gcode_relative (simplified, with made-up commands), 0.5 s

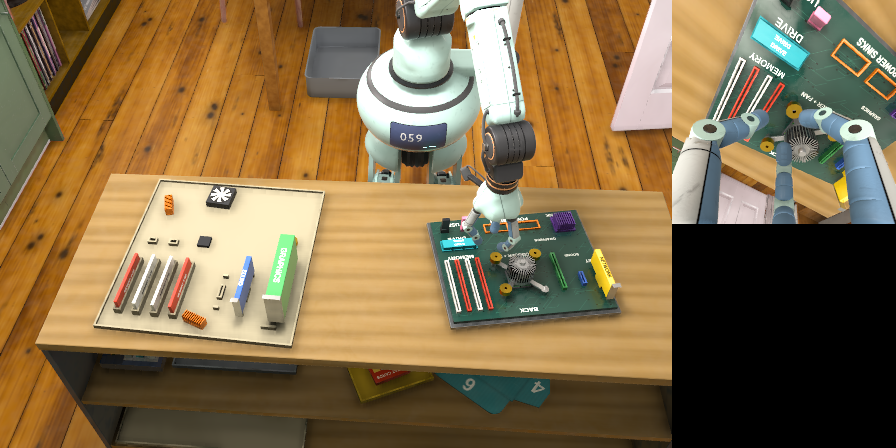R 532 147 115, 1 0 -100, -21 98 0, 37, tips 0 -26 147, 23 13 147, -23 13 147. Base. Camera 1472 -49 1176, -67 -9 -74, -9 100 -4

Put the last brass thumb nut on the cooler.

G91 G1 X-14.3 Y-116.3 Z-5.1 A0.1 B-0.1 C1.5 S36.9
